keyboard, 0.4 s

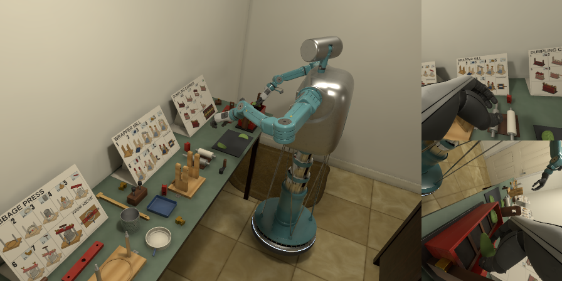R 409 1050 2045, -46 84 29, -46 5 -89, 22, tips 15 21 125, 15 72 125, 7 44 69. L 109 899 1472, -3 87 50, 100 0 6, 22, tips 15 -28 124, 21 -65 125, 4 -65 125. Base. Camera 1175, 4 56 83, 100 -7 0

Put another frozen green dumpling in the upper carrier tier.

R> f9 x15
